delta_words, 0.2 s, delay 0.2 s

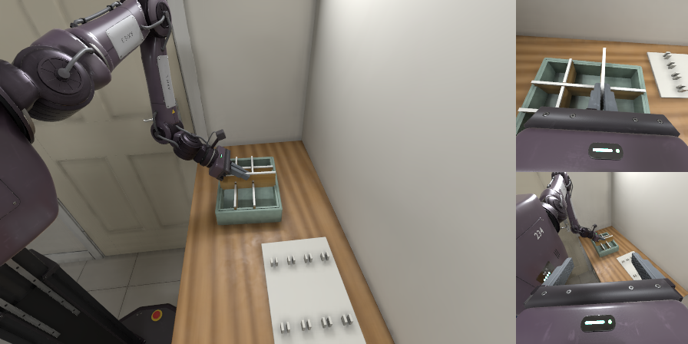R -238 119 30, 28 38 88, 95 0 -30, 110. L -54 521 603, 80 60 4, 5 0 -100, 5. Base. Camera 635, -2 64 76, 100 2 0

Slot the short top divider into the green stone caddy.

R right 0 L down 30 near 1 tipaway 0 close 5
